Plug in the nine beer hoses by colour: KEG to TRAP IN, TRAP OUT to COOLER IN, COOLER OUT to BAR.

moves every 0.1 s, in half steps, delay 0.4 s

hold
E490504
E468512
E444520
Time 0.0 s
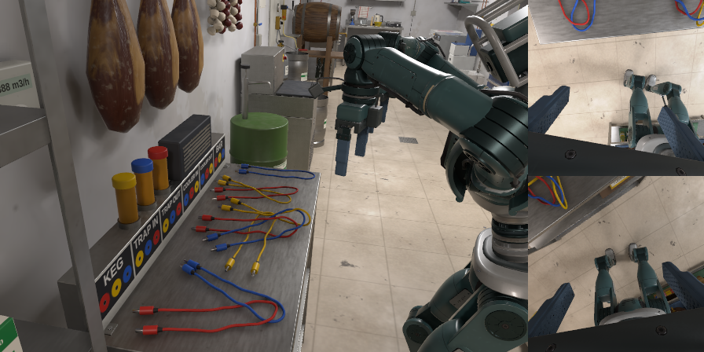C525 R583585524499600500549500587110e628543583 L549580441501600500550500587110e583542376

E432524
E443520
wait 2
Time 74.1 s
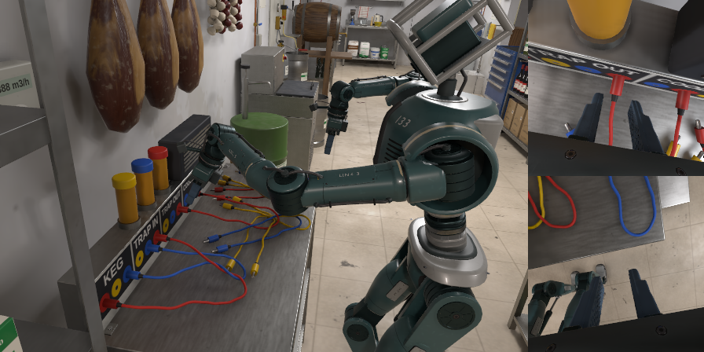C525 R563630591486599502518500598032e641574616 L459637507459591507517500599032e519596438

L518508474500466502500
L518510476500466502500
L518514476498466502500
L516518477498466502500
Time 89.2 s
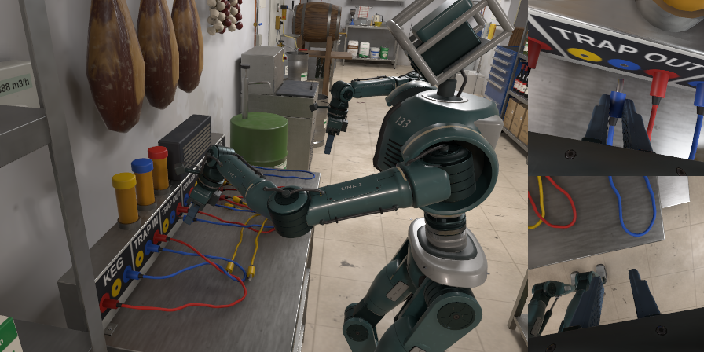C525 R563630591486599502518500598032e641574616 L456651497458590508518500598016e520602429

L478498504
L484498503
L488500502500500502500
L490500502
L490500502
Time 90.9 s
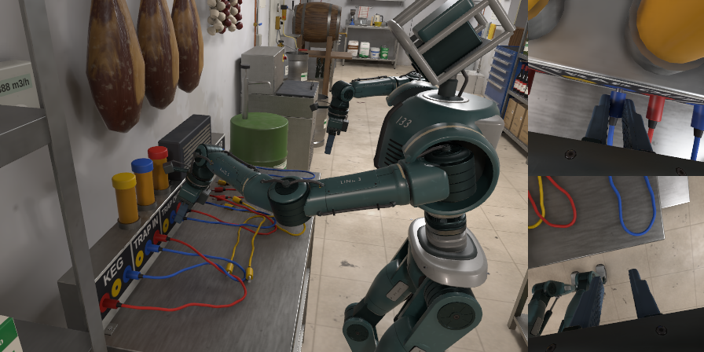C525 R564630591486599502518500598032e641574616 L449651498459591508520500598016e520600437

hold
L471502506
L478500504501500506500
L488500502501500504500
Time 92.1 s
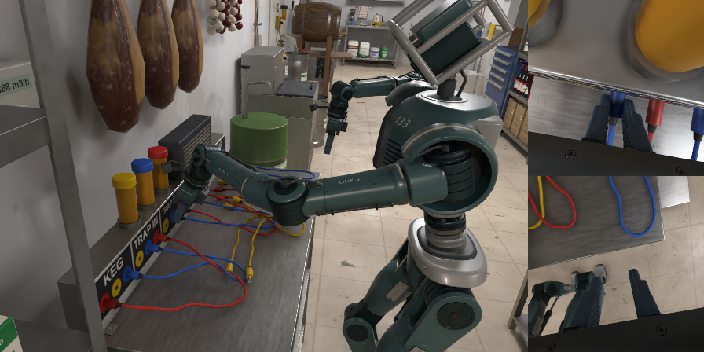C525 R563630591486599502518500598032e641574616 L447651498459591508520500598016e520600437

Le499492496
L504488499
L509470496
L524452496
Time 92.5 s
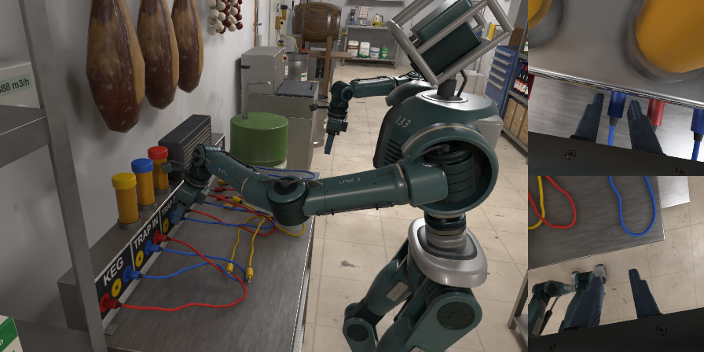C525 R563630591486599502518500598032e641574616 L447651498459591508520500598032e520599437

L543438492
L561444509500504500500
L569466542500510500500
L567486573498514498500
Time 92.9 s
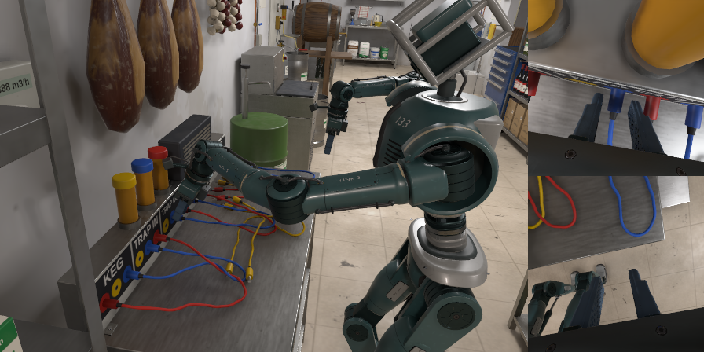C525 R563630591486599502518500598032e641574616 L450644498459591508520500598032e519597434

L559500589498516498500
L552506594500516498500e504494562
L549510597500516498500
L544514595500516498500
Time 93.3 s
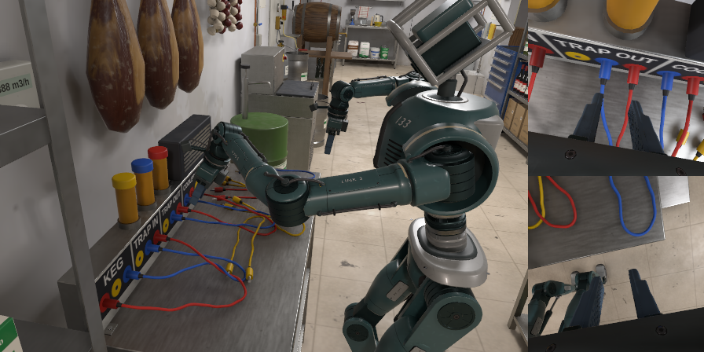C525 R563630591486599502518500598032e641574616 L462636503459590511525500597032e519596430

L544524592500516498500
L534532573500514500500
L523538549500510500500
L513532524
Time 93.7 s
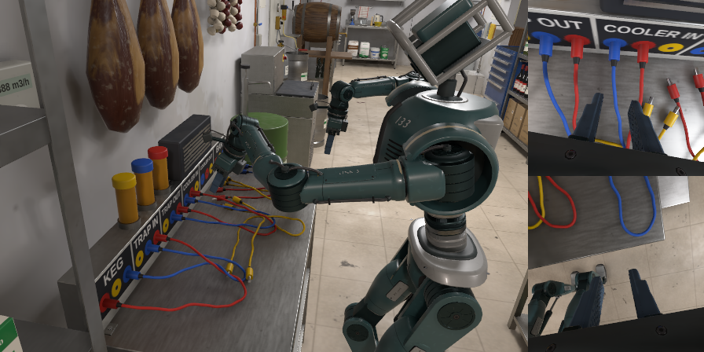C525 R563630591486599502518500598032e641574616 L475638527462591515538500593032e521595448

L504516509
hold
hold
hold
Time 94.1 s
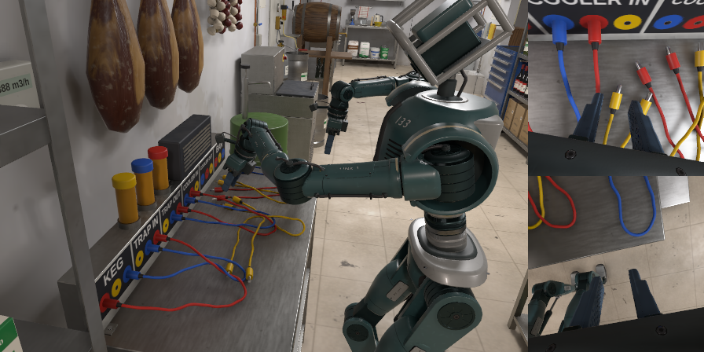C525 R563630591486599502518500598032e641574616 L480645538464592518544500590032e524598457

L500514500500502500497
L500528500
L500540500500504498500
L500544502
L500546502500502500500
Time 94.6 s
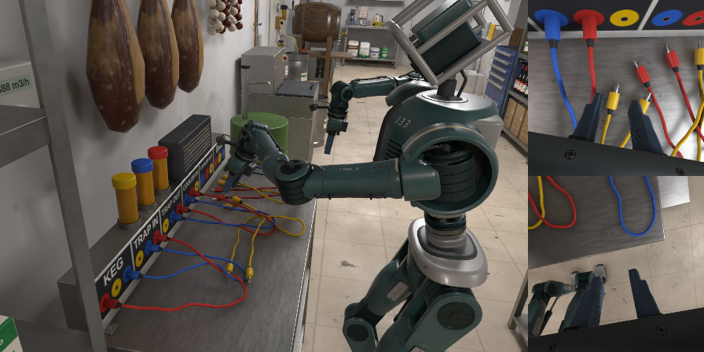C525 R563630591486599502518500598032e641574616 L480645538464591518544500590031e525599457

L500542502500502500500
L500536500
L500530500500502500500e502506502
L500522500
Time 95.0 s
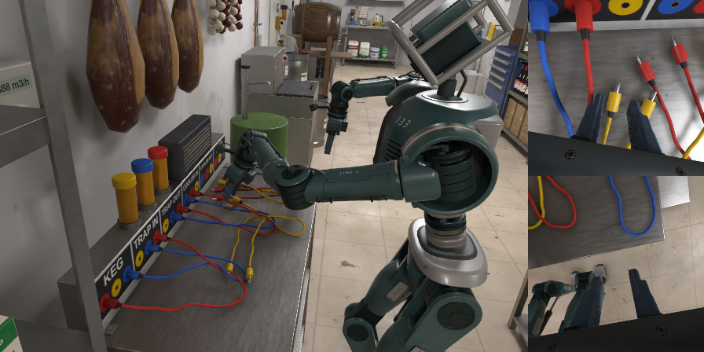C525 R563630591486599502518500598032e641574616 L480653538465592518546500589029e526602458

L500514500
L500508500
hold
hold
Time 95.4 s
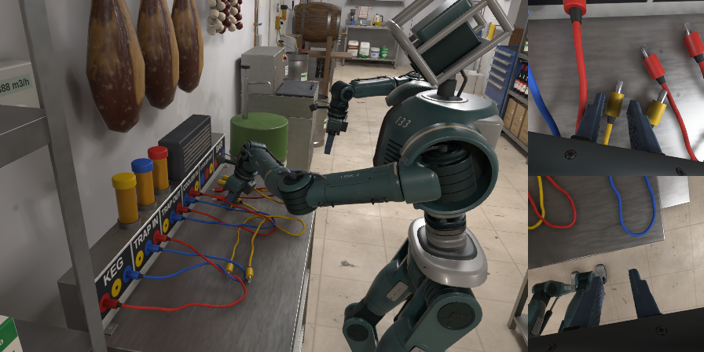C525 R563630591486599502518500598032e641574616 L481661539465592519548500588029e527605458

L500506500500500498471
hold
hold
hold
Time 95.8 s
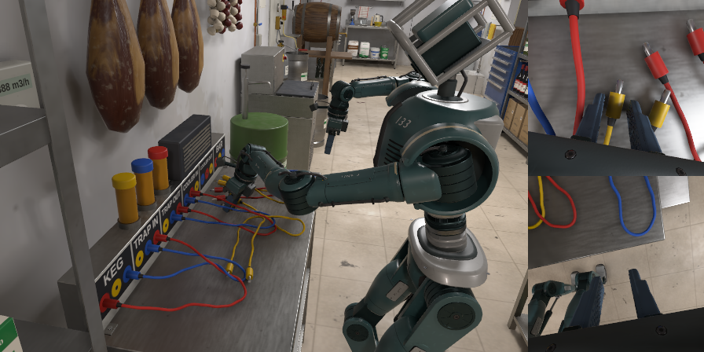C525 R563630591486599502518500598032e641574616 L481663539465592519548500588029e527605458

hold
hold
L497488494
L497470494
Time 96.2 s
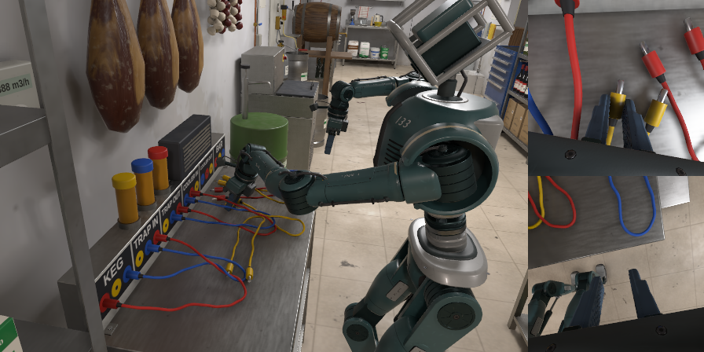C525 R563630591486599502518500598032e641574616 L481663539466592520548499588016e527605459

L500446498
L501432496
L498426478500496500500
L493428454500492500500
L490448427500488500500
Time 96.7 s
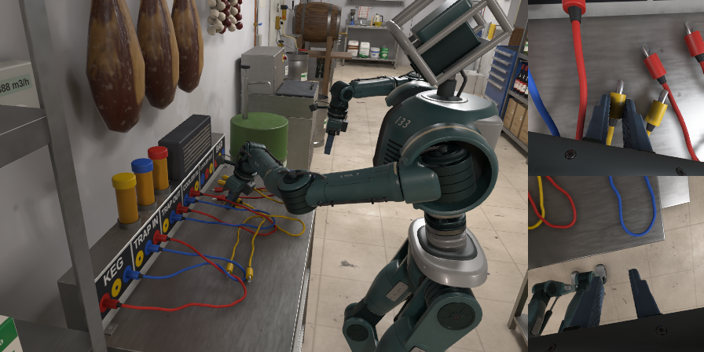C525 R563630591486599502518500598032e641574616 L480660539466592519548500588016e527604458

L487470407500486500500e478492417
L483488397500484500500e485498409
L482492395500484500500
L482498395500484500500
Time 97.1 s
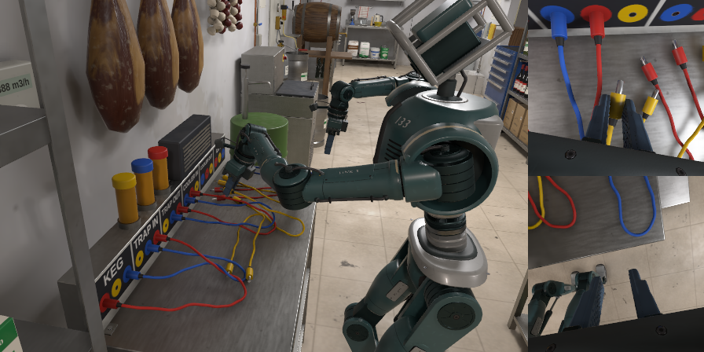C525 R563630591486599502518500598032e641574616 L479643532465592518544500590016e522599448

L480500396498484498500
L475504397498484498500
L468510404500484500500
L453524425500488500500e508502456
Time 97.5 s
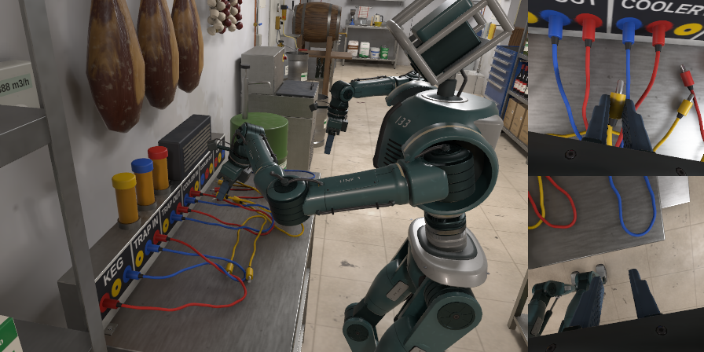C525 R563630591486599502518500598032e641574616 L476640512462591515535499594016e520599433

L438534453500492500500e503500485
L435536482
L441534501500498502500
L453522509
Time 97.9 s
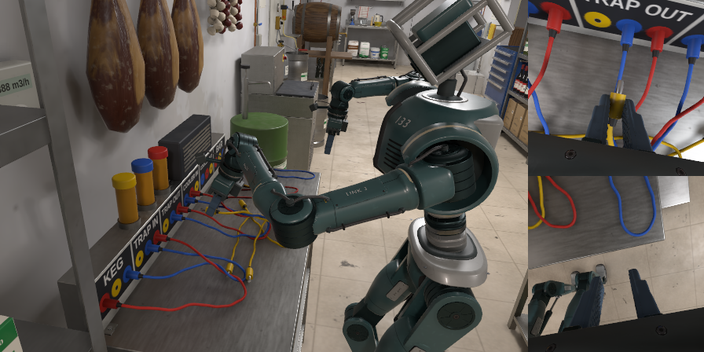C525 R563630591486599502518500598032e641574616 L470641490461592509523500597016e521600416

L465512509
L480504504
hold
hold
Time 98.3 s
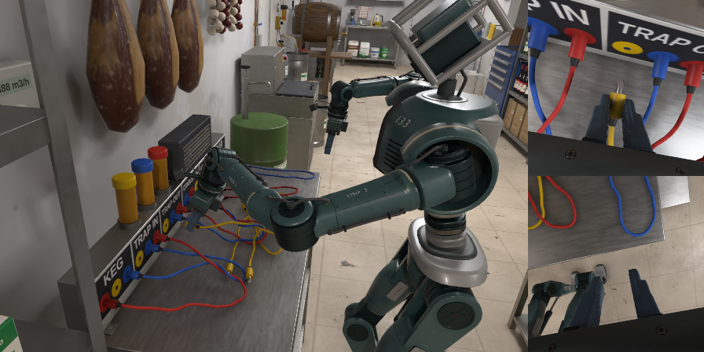C525 R563630591486599502518500598032e641574616 L457649484461592508519500598016e521601418

hold
L490500502500502498500
L480498504500504498500
L480498504
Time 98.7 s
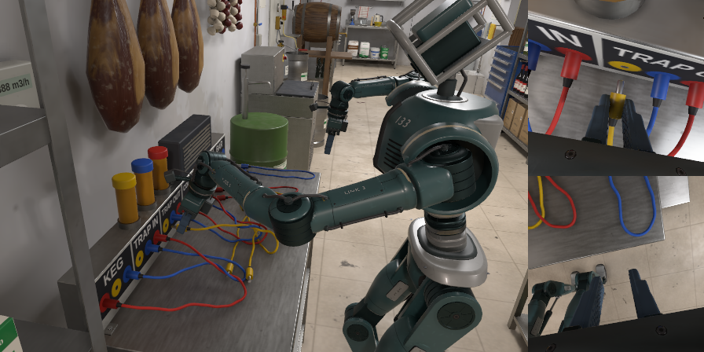C525 R563630591486599502518500598032e641574616 L453650485460591508518500598016e521601421

L484500503
L486500503
L488498502
L490500502
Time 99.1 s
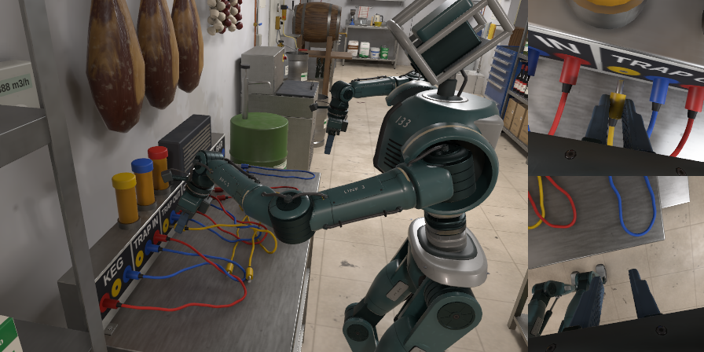C525 R563630591486599502518500598032e641574616 L451650486461592508520500598016e520600423

L490500502500502502500
hold
L494500501500500502500
hold
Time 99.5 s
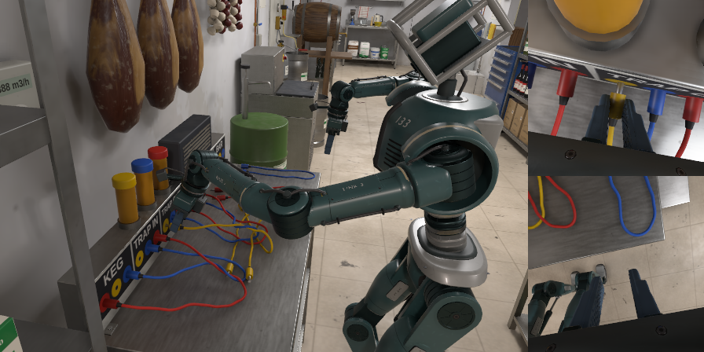C525 R563630591486599502518500598032e641574616 L448650486461592508520500598016e520600426

hold
L488500502
L480500504
L478502504
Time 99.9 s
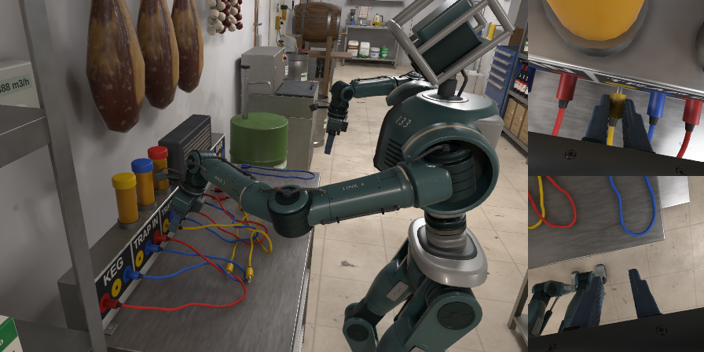C525 R563630591486599502518500598032e641574616 L447650486461592508521500598016e520600427

L476502504501500506500
L472502505
L471502506
L472502505
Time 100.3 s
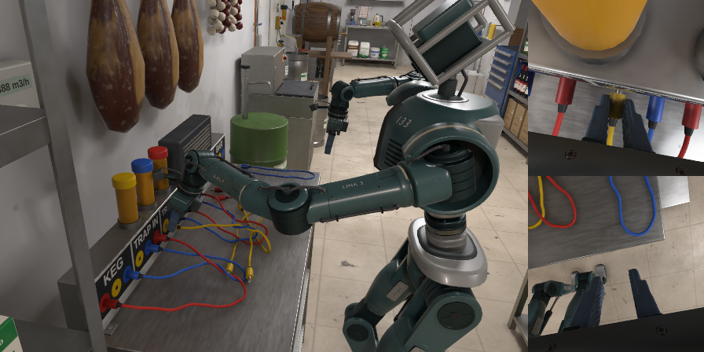C525 R564630591486599502518500598032e641574616 L446650486462592508521500598016e520599429

L469502506
hold
L471502506
L478502504
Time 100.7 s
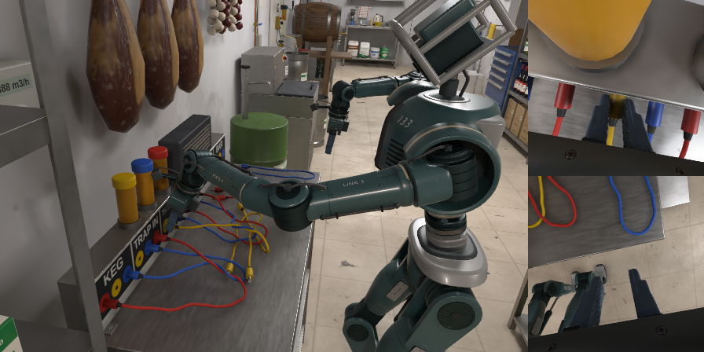C525 R564630591485599502518500598032e641574616 L445651487462592508520500598016e520599431

L488500502503502506500
L494500501503502504500
L498500500502502502500
L498500502
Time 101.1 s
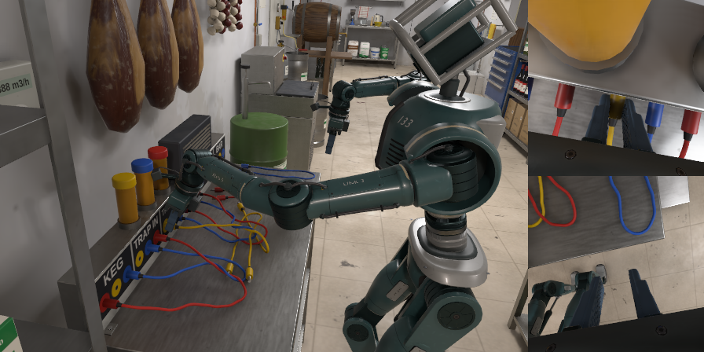C525 R564630591486599502518500598032e641574616 L445651487462592507520501598016e520599431

hold
hold
L498500502500500502516
hold
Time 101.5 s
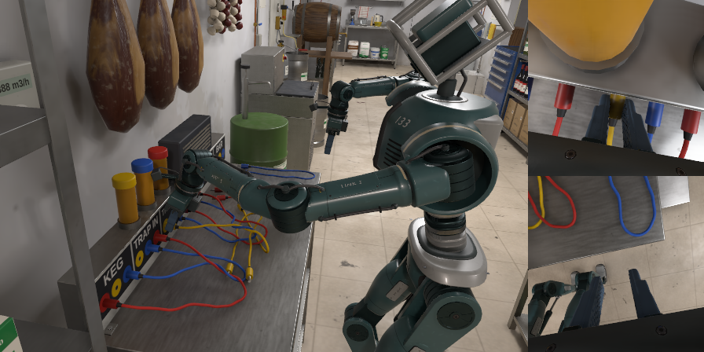C525 R563630591486599502518500598032e641574616 L445651487462592508520500598016e519599430

L500500500
hold
L504490499
L510470498
L524450496e496480470
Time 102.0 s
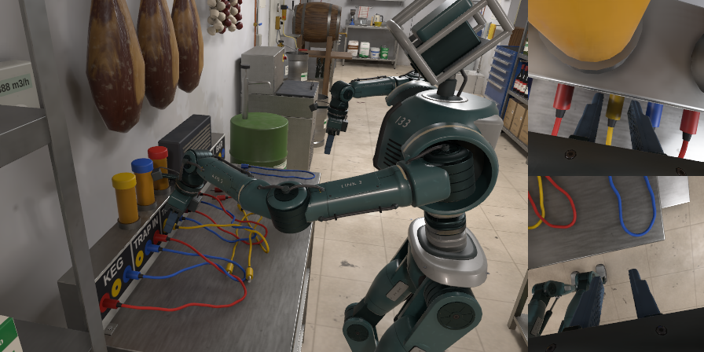C525 R563630591486599502518500598032e641574616 L445650487461592508520500598032e520599430

L545438490e496478456
L554448484500492498500e500484455
L549466481500476498500
L541486480500466500500
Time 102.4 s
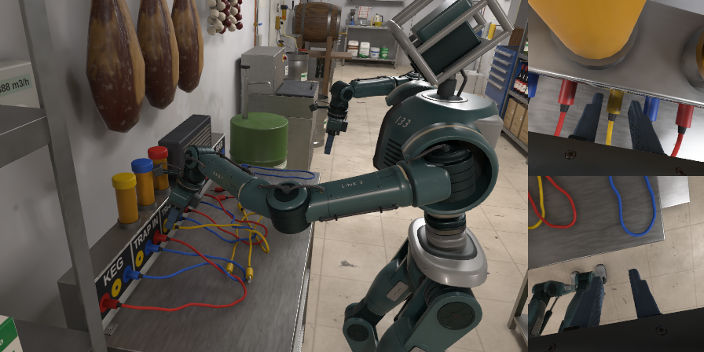C525 R563630591486599502518500598032e641574616 L447644486461592508520500598032e519597426

L535496479500462500500
L529500478500462500500
L525500481500462500500
L525502481500462500500
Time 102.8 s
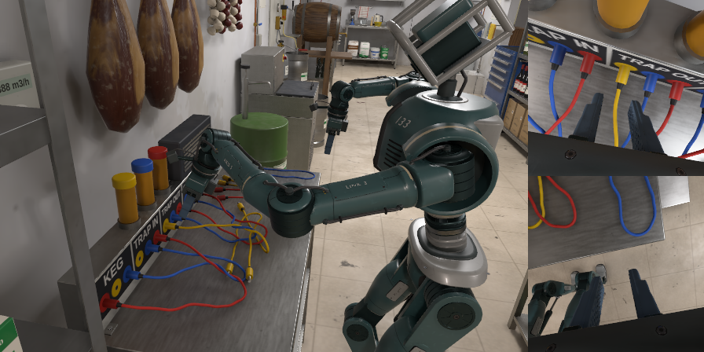C525 R563630591486599502518500598032e641574616 L457636483460592503506500600032e520595418

L525502481500464500500
L523502481500464498500
L521504482500462500500
L521504484500462500500
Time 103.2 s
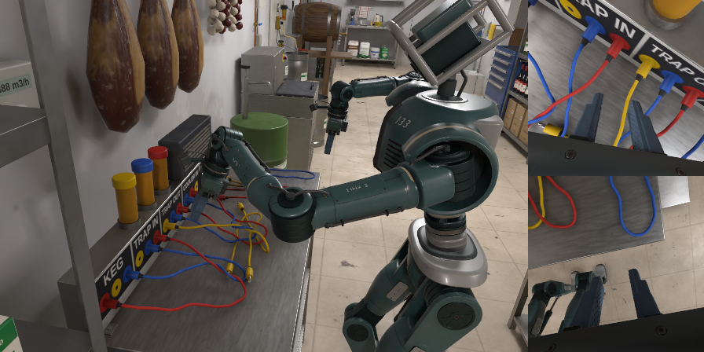C525 R563630591486599502518500598032e641574616 L463636479461592493480500598032e520596417

L521502484500464500500
L521502482500464500500e499500504
L521504482500462500500e498488498
L519504480500462500500e495478497
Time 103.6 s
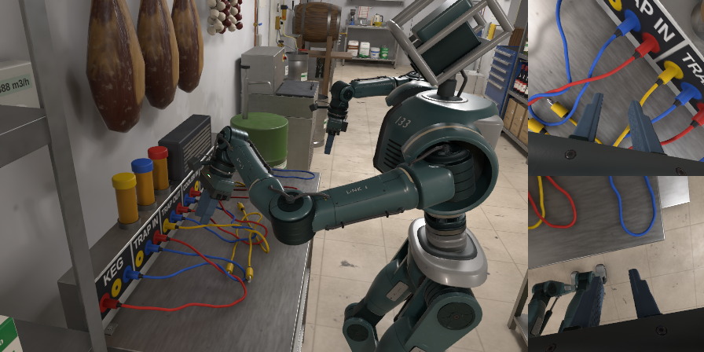C525 R563630591486599502518500598032e641574616 L468636475465592482454500589032e520598418

L519504480500464500500e495472493
L521506480500464500500e495472493
L521506482500462500500e495472495
L521508484500462500500e495472497
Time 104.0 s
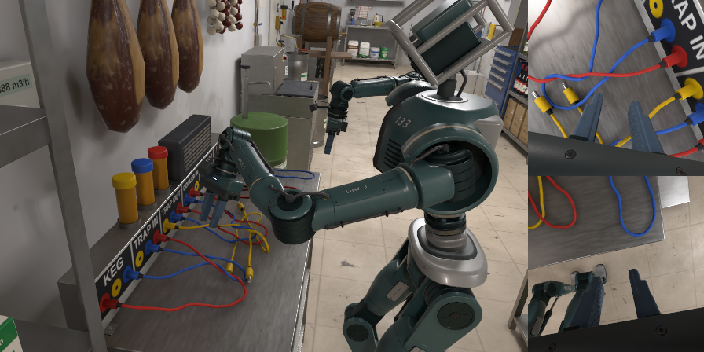C525 R563630591486599502518500598032e641574616 L473637470472592472428500570032e520597418

L521508482500464500500e495470497
L521508482500464500500e497470494
L521510482500462500500e497474496
L519514482500462500500e500478492
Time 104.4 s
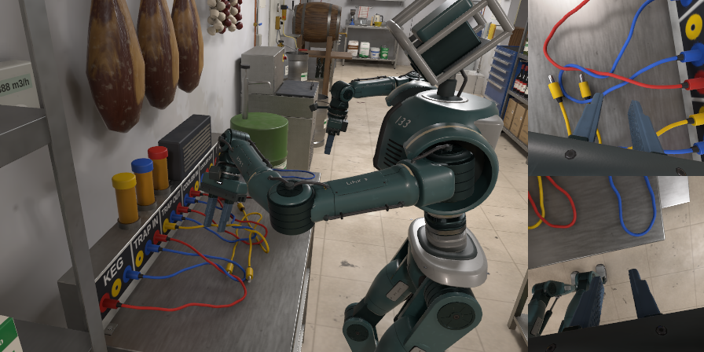C525 R563630591486599502518500598032e641574616 L477638467480592466414500550032e519592417

L519516482500464500500e500480492
L521520482500464500500e501498494
L521526484502464500500e502514491
L516534487502470500500e503520493
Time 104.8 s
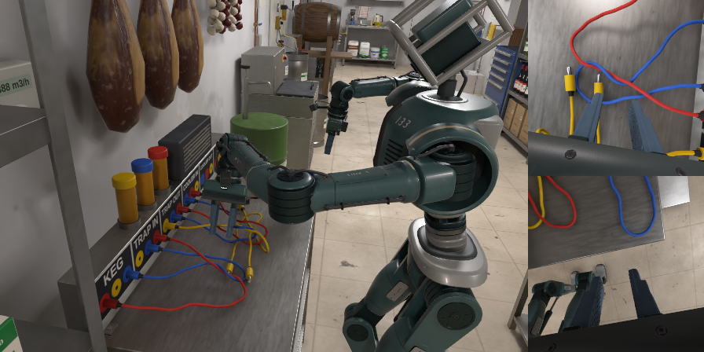C525 R563630591486599502518500598032e641574616 L481640463490592461403500524032e519586416

L510540490500478500500e503520495
L507534495500488500500
hold
hold
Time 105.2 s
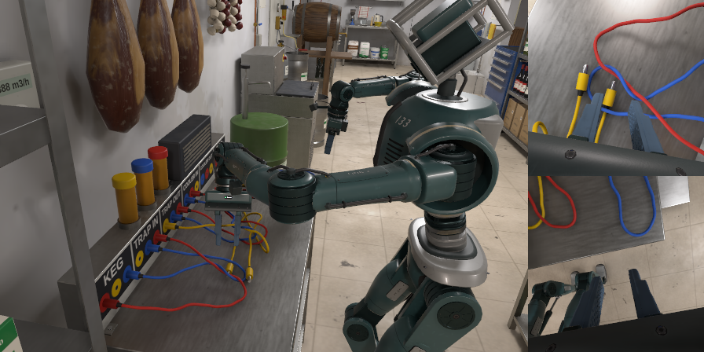C525 R563630591486599502518500598032e641574616 L486645459501592460400500497032e519585414

L500500500500500500500
L500500500
L500502498500502500500
L499504496502508500500
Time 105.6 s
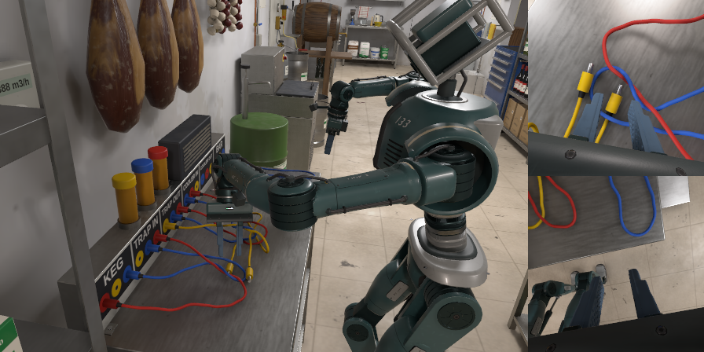C525 R563630591486599502518500598032e641574616 L487651458504592461401500490032e519589414

L499508492504514499500
L498512490506516499500
L498520490506518499500
L498530490504518499500
L499536492504514499500
L499536494504510499500
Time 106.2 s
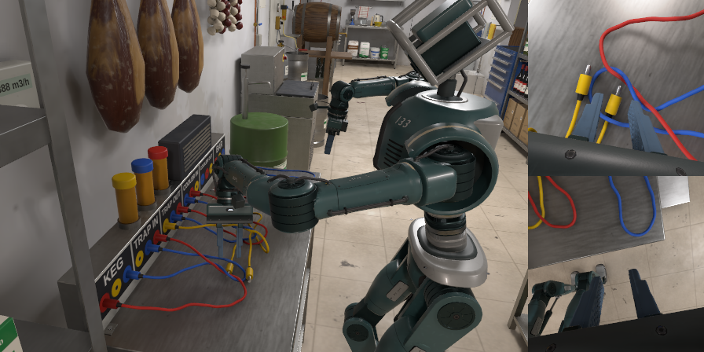C525 R563630591486599502518500598032e641574616 L487652457502592462400500495032e520589412

L499530496502506502500
L500524498
L501516504
L503508514
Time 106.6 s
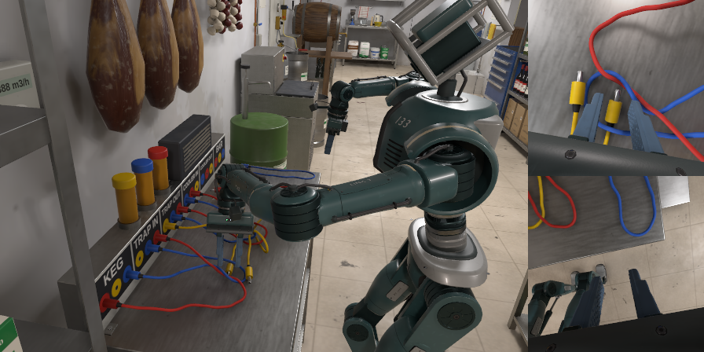C525 R563630591486599502518500598032e641574616 L486658455498594465400501507032e521591408

L503504518
L501506518
L503506516
L502506512502500500468
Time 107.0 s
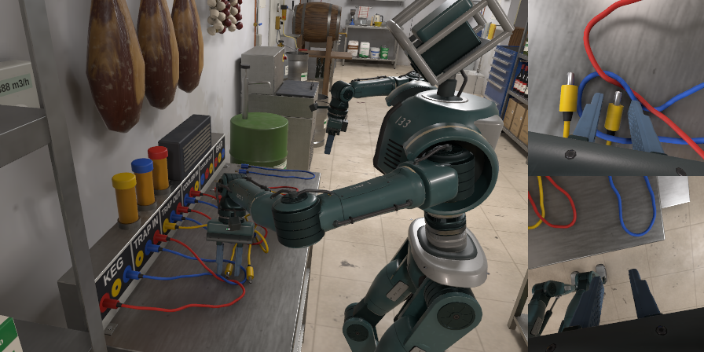C525 R563630591486599502518500598032e641574616 L486663455496594466400499510032e522593408

hold
hold
hold
L496506503
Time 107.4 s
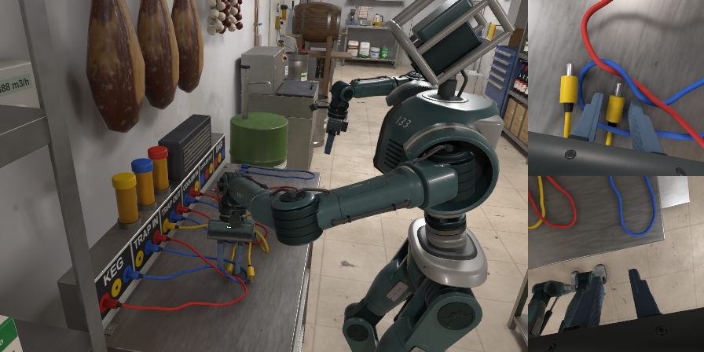C525 R563630591486599502518500598032e641574616 L487663458496594465401500510032e521594411

hold
hold
hold
L498490502
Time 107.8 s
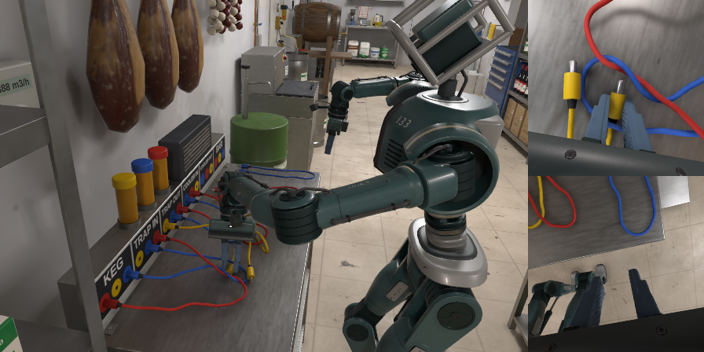C525 R563630591486599502518500598032e641574616 L487663458497594465401500510016e521594411

L498470502
L498444500e497468493
L500428500500502500500e495460495
L495428497500512498500
L486438492500522498500
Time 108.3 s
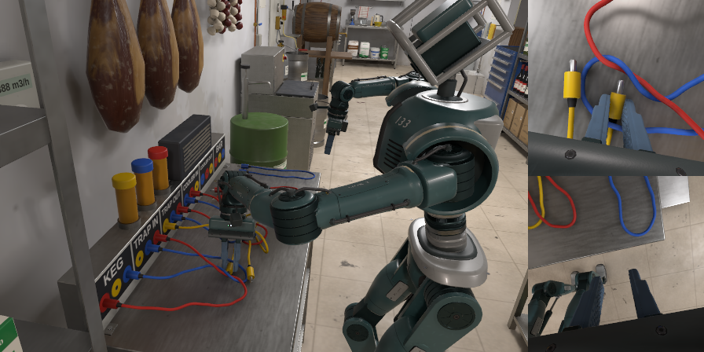C525 R563630591486599502518500598032e641574616 L487661459496594466401500510016e521594411

L480458492500530500500
L478476490498534500500
L478486490498536500500
L478490490500538500500
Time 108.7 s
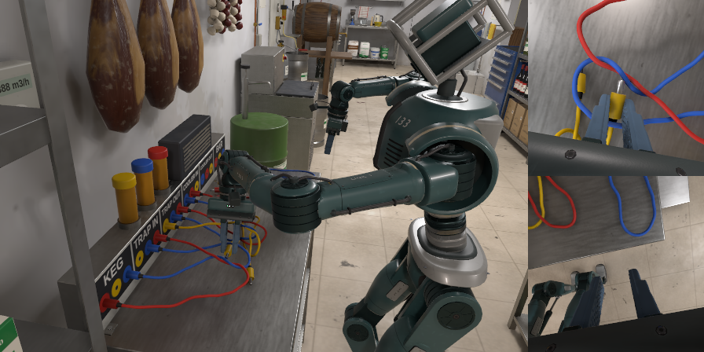C525 R563630591486599502518500598032e641574616 L485646458494594466402500519016e520585408

L478492490500538500500
L478494490500536500500e507486480
L478496490500536500500
L478496490500536500500
